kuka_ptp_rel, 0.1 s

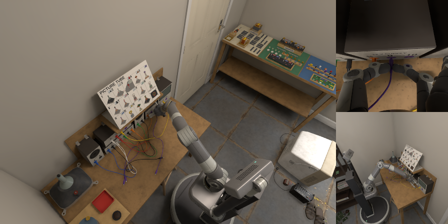R joints -12 42 -43 90 56 48 20, 783 -169 47, 56 5 -83, -7 -99 -11, 4, tips 0 -17 158, 30 126 155, 0 11 160, -30 126 156. Torso joints 532. Camera 117 593 1460, 33 -49 -81, -77 -63 7

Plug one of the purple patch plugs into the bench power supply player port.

PTP_REL {A1 -0.02, A2 0.12, A3 0.01, A4 -0.17, A5 -0.03, A6 0.02, A7 0.14}
GRIP(0.0)
